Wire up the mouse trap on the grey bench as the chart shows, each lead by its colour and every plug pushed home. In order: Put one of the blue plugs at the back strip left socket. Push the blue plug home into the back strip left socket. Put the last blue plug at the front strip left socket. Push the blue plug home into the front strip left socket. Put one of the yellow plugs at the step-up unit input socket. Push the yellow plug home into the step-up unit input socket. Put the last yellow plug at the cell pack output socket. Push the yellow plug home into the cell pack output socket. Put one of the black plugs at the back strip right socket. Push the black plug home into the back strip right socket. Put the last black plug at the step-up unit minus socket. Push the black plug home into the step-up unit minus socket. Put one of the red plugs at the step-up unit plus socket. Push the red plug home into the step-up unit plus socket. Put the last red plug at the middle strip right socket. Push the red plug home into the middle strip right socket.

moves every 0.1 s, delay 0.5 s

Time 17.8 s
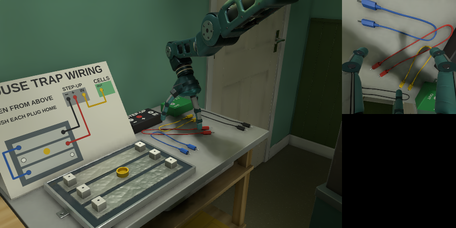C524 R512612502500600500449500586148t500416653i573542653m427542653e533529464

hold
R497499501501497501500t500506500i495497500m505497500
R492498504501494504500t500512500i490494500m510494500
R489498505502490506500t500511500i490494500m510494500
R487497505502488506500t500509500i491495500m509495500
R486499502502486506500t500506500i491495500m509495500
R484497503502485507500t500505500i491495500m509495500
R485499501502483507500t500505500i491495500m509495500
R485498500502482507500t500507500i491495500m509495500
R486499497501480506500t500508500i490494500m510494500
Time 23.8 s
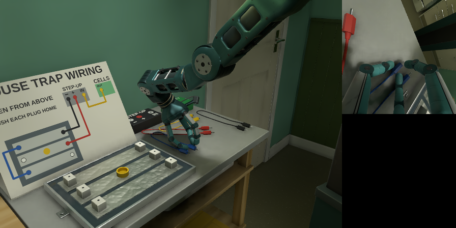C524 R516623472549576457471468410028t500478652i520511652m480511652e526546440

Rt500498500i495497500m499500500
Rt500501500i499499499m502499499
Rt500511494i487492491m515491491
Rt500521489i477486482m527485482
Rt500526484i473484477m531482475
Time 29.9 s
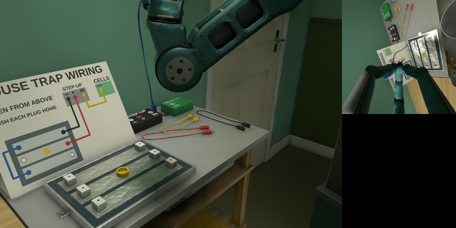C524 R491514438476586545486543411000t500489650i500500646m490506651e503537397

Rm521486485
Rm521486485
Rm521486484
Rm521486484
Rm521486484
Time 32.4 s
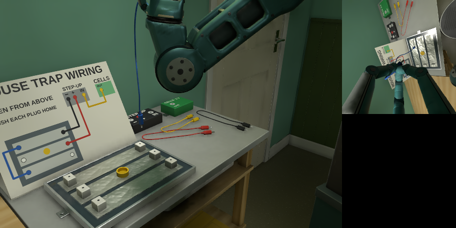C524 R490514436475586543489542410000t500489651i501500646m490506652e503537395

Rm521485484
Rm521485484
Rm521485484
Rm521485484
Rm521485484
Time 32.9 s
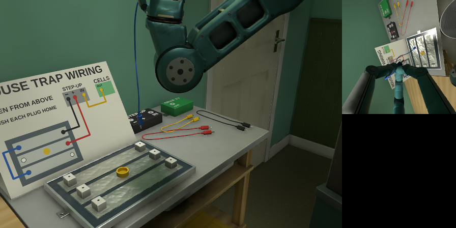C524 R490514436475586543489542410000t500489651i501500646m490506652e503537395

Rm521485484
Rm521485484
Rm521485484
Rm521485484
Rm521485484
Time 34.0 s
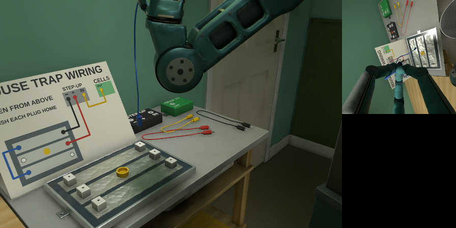C524 R490514436475586543489542410000t500489651i501500646m490506652e503537395

R514510492508501492500t501515492m521485483
R517513490511500489500t501515492m521485484
R521517487514499487500t501515492m521485484
R524518486516498486500t501515492m520485484
R525518486517497487500t501515492m520485484
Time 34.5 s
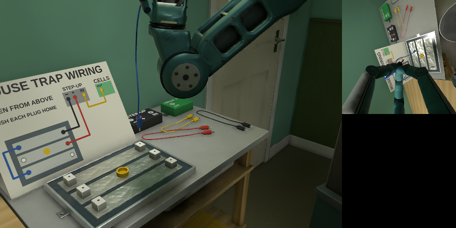C524 R492515435479586547490546412000t500489651i501500646m490506652e505539393

R524518487517496490500t501515492m520485484
R521516489515495493500t501515492i489494492m520485484
R518513491512495496500m520485484
R514511493509496498500m520485484
R510508495507497499500t501515493m520485485
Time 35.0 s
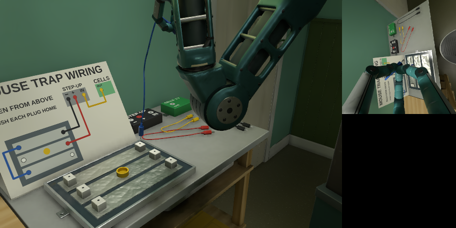C524 R503523429494575566502566425000t500489651i501500646m490506652e523553386

R506505497504498500500t501514493m519485485
R503503498t501514493i490494493m519485485
R501501499500500500500t501510495i495497496m514488489
Rt501508496i497498498m512489491
Rt501508496m512489491
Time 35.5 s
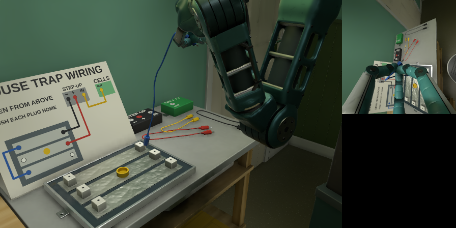C524 R513529425494557582513582444000t500489651i500500646m490506652e549564389

Rt501507497i498499499m510490493
Rt501507497m510490493
Rt501507497i499499499m509490493
Rt501508497i498499499m510490493
Rm509490493
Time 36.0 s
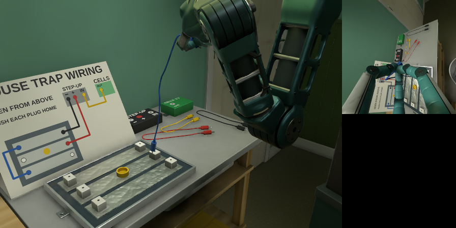C524 R514530424493555583514583446000t500489652i501501647m490506652e553565391

Rt501507497m509490494
Rt501507497i499499500m508491494
Rt501507497m508491495
Rt501506497i499500500m507491495
Rt501506497m507491495
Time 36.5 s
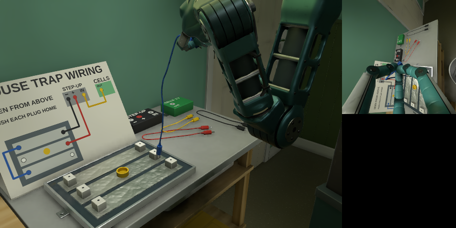C524 R514530424493555583514583446000t500488652i501501647m490506652e553565391

Rt501506497i501500500m506492495
Rt501506497m506492495
Rt501506497m505492495
Ri501500501m505492496
Rt501506497m506492495
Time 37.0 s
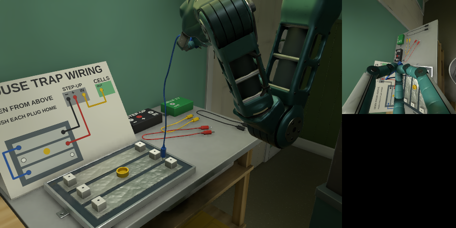C524 R514530424493555583514583446001t500488652i502501648m490506652e553565391

Rt501506497m506491495
Rt501506497i499500500m506491495
Rt501506497m506492496
Rt501506497m506492496
Rt501506497m506492496
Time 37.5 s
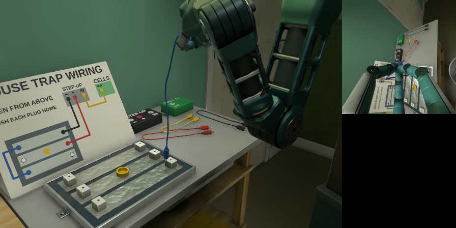C524 R514530424493555583514583446001t500488652i503501648m489506652e553565391

Rt501506497m506492496
Rt501506497m505492496
Rt501506497i501500500m505492496
Rt501506497m505492496
Rt501505497m505492496
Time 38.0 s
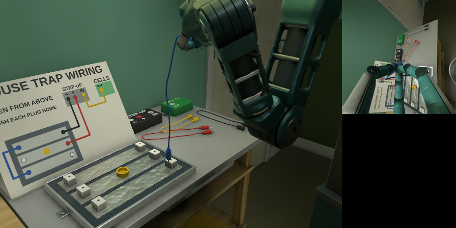C524 R514530424493555583514583446001t500488652i502501648m489506652e553565391

Rt501506497m505492496
Rt501506497i499499500m506491495
Rt501507497m507491495
Rt501507497m507491495
Rt501507497m507491495
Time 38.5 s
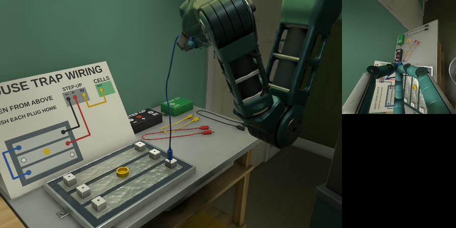C524 R514530424493555583514583446002t500489652i503502648m489506652e553565391

Rm506491495
Rt501507497m506491496
Rt501506497m506492496
Rt501506497m505492496
Rt501506497i500500501m505492496
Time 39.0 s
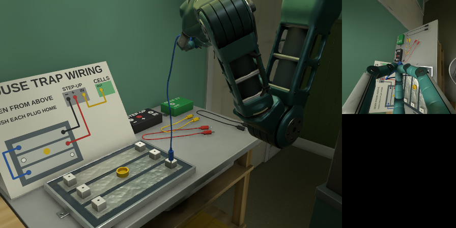C524 R514530424493555583514583446001t500489652i502501648m489506652e553565391

Rt501506497m505493496
Rt501505497i501500500m505493496
Rt501505497m504493496
Rt501505498m504493497
Rt501506497m505493496
Rt501507497i498499499m507492495
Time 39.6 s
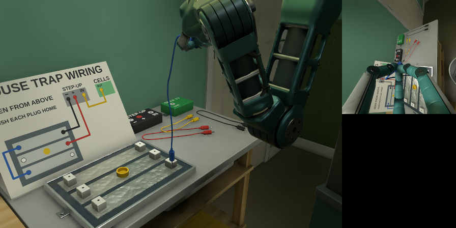C524 R514530424493555583514583446001t500489652i503501649m489506653e553565391

Rt501507497m507492495
Rt501507497m507492495
Rt501507497m507492495
Rt501506497i499500500m506492496
Rt501506497m506492496
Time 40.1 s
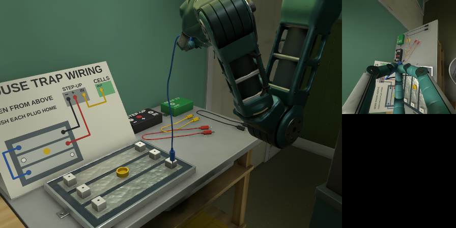C524 R514530424493555583514583446002t500488652i503502648m489506652e553565391

R497507497502499501500t501506497m506492496
R493517493503497502500t501506497m505492496
R485527491505493504500t501506497i500500501m505493496
R476533492506490505500t501506497m505493496
R468536494505488505500t501506497m505492496
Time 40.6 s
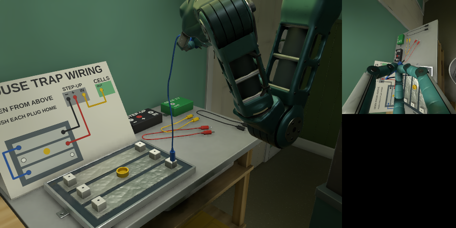C524 R514530424493555583514583446001t500489652i503502648m489506652e553565391

R464534497504487505500t501507497i499499499m507492495
R461531498502487505500t501507496i497499498m508491494
R459528497500486505500t501508496i497498498m509490494
R456523497498486504500t501509495i496498497m510489493
R455519498496485504500t501510495i494497496m512488492
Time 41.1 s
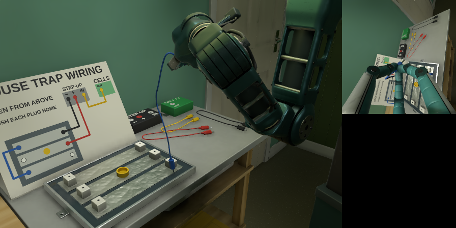C524 R506542421481548586514588454002t500489652i503502649m489506652e561567396

R453515498494486504500t501511495i494496496m512488491
R452512498493486504500t501511494i493496495m513487490
R451509498491486504500t501511495i493496496m513488491
R451508498489487504500t501511495i494496496m512488491
R451508498487488504500t501511495m512488491
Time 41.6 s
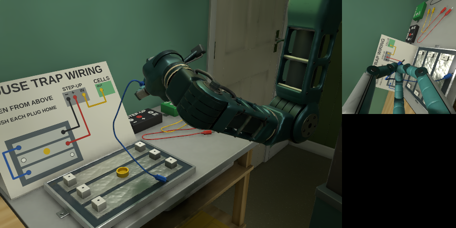C524 R484556419458544579517590459000t500489652i502501648m490506652e565567400

R451509498486489503500t501510495i495497497m511488492
R453514498484489503500t501509495i496498497m510489492
R457521499483490504500t501509496i497498498m509489493
R466531500481492504500t501508496m509490494
R477540500480494504500t501508496m509490494
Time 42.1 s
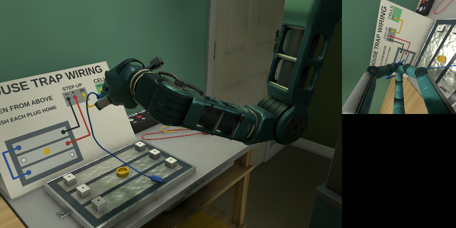C524 R459563417439552560522584450000t500489652i502501648m490506652e558567398

R488545501478495504500t501508496i497498499m508490494
R497548501477496504500t501508496i498499499m508490494
R502546502478498505500t501508496m508490494
R503544502479499504500t501507497m507491495
R502537501484500503500t501507497i499499499m507491495
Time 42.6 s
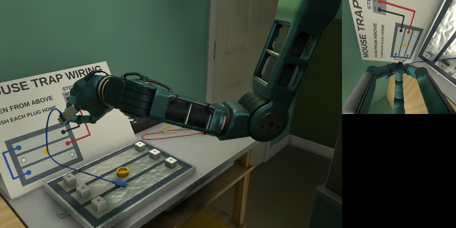C524 R438576415429563531528567431000t500489652i502501648m490506653e548565397

R501528500490500502500t501507497m506491495
R501517500t501506497i499500500m505492496
R501507500499500500500t501504498i502501501m503495497
Rt501503498i503502502m503496498
R500499500m503496498
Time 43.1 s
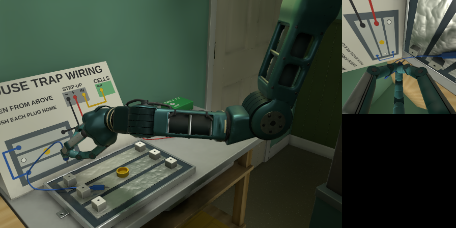C524 R436600414424565503529537412001t500489652i502501648m490506653e551566401

Rm503495498
Rt501505498i500500501m504495497
Ri499499500m505494497
R500500500i499499499m505494497
Rm505494497
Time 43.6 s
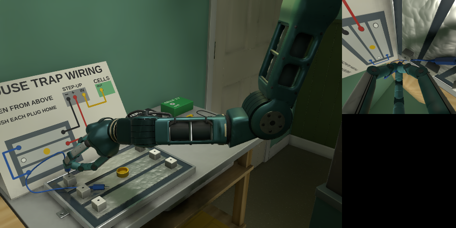C524 R437606414423564499528533410003t500488652i504502649m489506653e551566401

Rm504495497
Ri501500500m504495497
R500501501501500501500t501504498m504495497
R499503501501500502500m504495497
R500505500501500502500i499500500m504495497
R500504500m505494497
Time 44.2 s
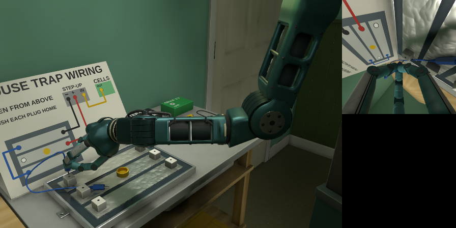C524 R436606414423564499528533410003t500489652i505503650m489506653e551566401

R500504500m505494497
R500504500m505494497
R500503500m504495497
R500503500m504495497
Rm504495497
R500502500m504495497
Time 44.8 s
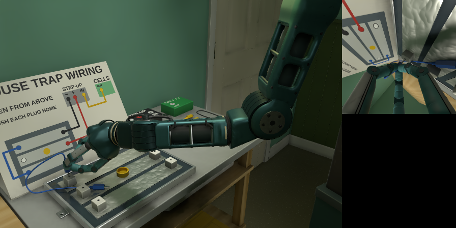C524 R436607414422562500528535410003t500489652i505503650m489506653e551566401

Rt501505498i499499499m505494497
Ri498499499m506493496
Rt501507497i496497498m509492495
R500503500t501513493i488493492m517487488
R500506500t501521487i479488483m526482479
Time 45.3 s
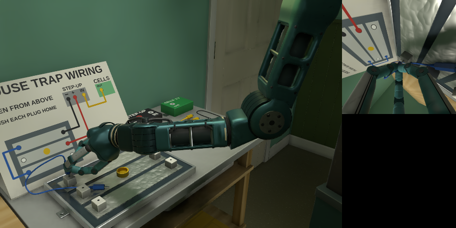C524 R436609414421562500527535410003t500489652i505503650m489506653e551566401

R500507501t501525483i475486477m531479472
R500506501m531480472
Rt500526483i477487479m533481472
hold
hold
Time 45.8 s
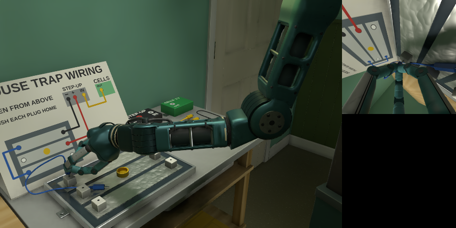C524 R436609414421562500527535410001t500490652i503502649m490506653e551566401

R500502501t500521486i482490484m528484477
R500500501t500507494i498499496m512493490
R500499501t500492500i513508504m496502499
Rt500489501i517510505m491505500
Rt500488502m490506501
R500499500t500493501m493504501
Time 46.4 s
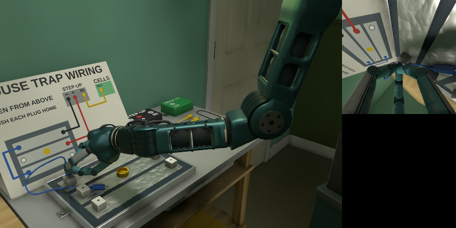C524 R436610414421561500527535410000t500490652i501501648m490506653e551566401

Rt500499501m498501501
R500499500t500501500
R498498500500501495500
R497496501500501486500
R495495500499501481500
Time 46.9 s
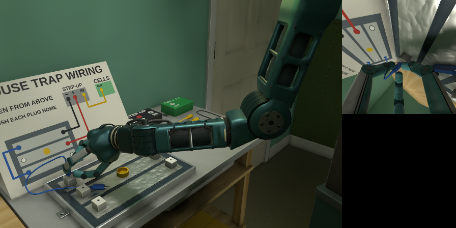C524 R436610415422562500528534410022t500480652i515509652m483510652e551566401

R496496500498501479500
R495497500498501479500
R495497500499501478500
R496498500499501478500
R496499500499501479500
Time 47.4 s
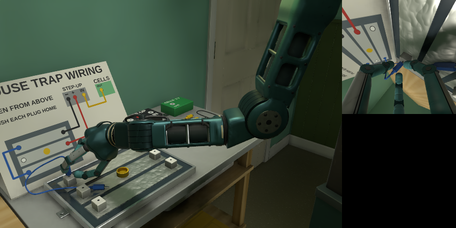C524 R436609415427568501529532410026t500479652i518510652m481511653e548565401

R495499501499501479500
R495499500499501479500
R494500500499501479500
R494501500499501479500
R497500501499501485500
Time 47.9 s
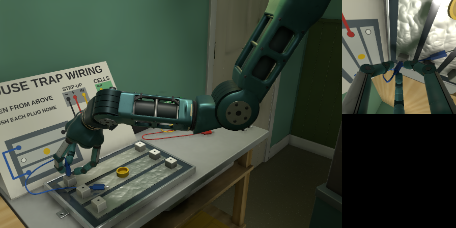C524 R434608415457590501537518409026t500479652i518511652m481511653e532559401

hold
R501500500500500498500
hold
hold
Rt500501500i499500500m502499499
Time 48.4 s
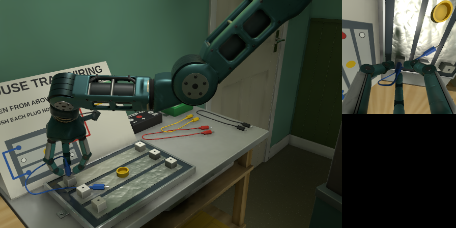C524 R433609415494600500539503408026t500479652i518511652m481511653e509543400

Rt500505500i496498500m505497499
hold
Rt500505500i496498500m504498500
R501500501t500505500i496497500m504498500
Rt500505500i496498500m504498500
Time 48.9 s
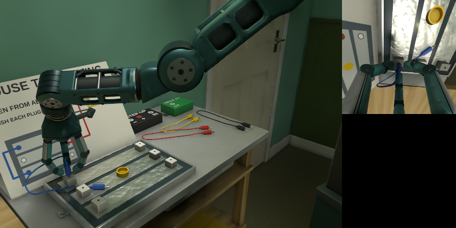C524 R433608415500600500539500408026t500479652i518511652m481511653e504539400

Rt500505500i496497500m504498500
Rt500499500i495497500m499500500
Rt500503498i497498498m504498498
Rt500513493i484491490m517490490
Rt500521488i477487482m525485482
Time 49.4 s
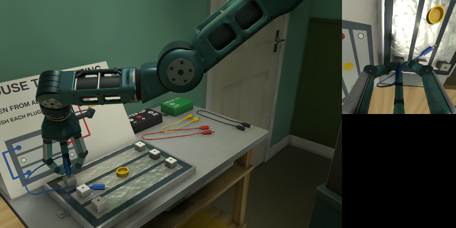C524 R433609415500600500539500408014t500485652i514508653m487508652e504539400

Rm524486483
hold
Ri478487484
hold
hold
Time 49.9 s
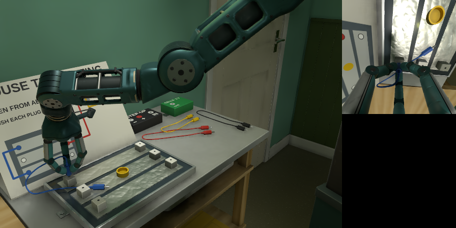C524 R433609415500600500539500408009t500488652i510506652m489507652e505539400

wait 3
R500500500
R501503500
R501506500
R502510500t500519489i477487483m524485482
R502512500t500522487i474485480m527483479
R502513500t500524485i471484477m530482476
R502514499t500525484i470483475m531481474
Rm531481474
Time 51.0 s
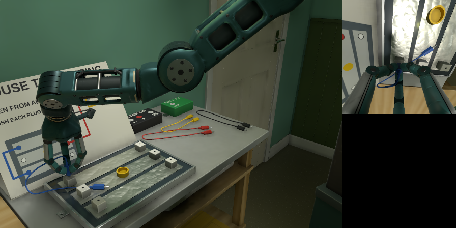C524 R433609415500600500539500408007t500489652i510506652m489506652e504539400

Rm530481474
R501505500
R501500500
R501500500
hold
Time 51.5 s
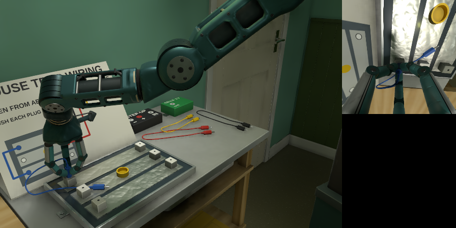C524 R433611415499600500539501408006t500489651i510506651m490506651e503538400

Rt500523486i472484478m528484478
R501500500t500522486i474485479m527484479
Rt500515492i482490488m519489488
R500500500t500505498i493496497m507496497
Rt500499500i500500499m500500499
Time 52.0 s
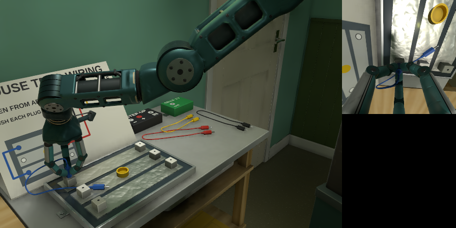C524 R433611415500600500539500408006t500489651i510506651m490506651e504539400

Rt500499500i501500500m499500500
Rt500499499i501501499m499501499
Rt500498499i501501499m499501499
Rt500494500i505503500m496503500
Rt500491500i508505500m492505500
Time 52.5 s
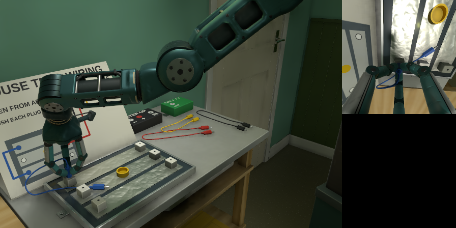C524 R433611415500600500539500408008t500488652i510506652m489506652e504539400

Rt500493501i507504501m494504501
hold
hold
R500499500
R500498500
R500493500
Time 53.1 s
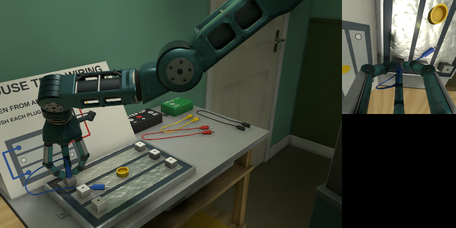C524 R433611415500600500539500408024t500479652i517510651m482510652e504539400

R500486500
R500474500
R501466500
R501461500
R500463500
R499476500
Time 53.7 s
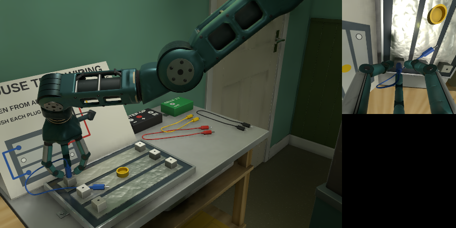C524 R433610415500600500539500408029t500477652i520511652m480511652e504539400

R500491500
hold
hold
R506500499500498495500
R512499497501495490500
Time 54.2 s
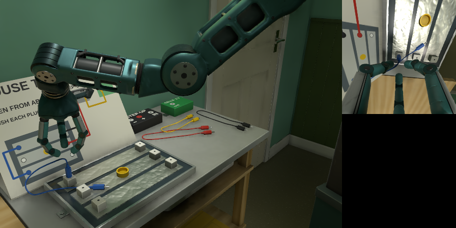C524 R433593415500600500539500408029t500477652i520511652m480511652e506540400

R518499495501491484500
R521498494501489480500
R523498494501488478500
R524499494501488478500
R523499494500489479500
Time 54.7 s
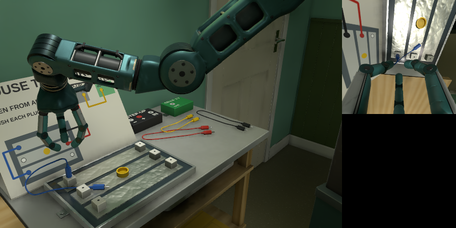C524 R435590415505600500541498409029t500477652i520511652m480511652e505540400

R521498495500490481500
R517499496499491485500
R513499497499494489500
R508500498500497493500
hold
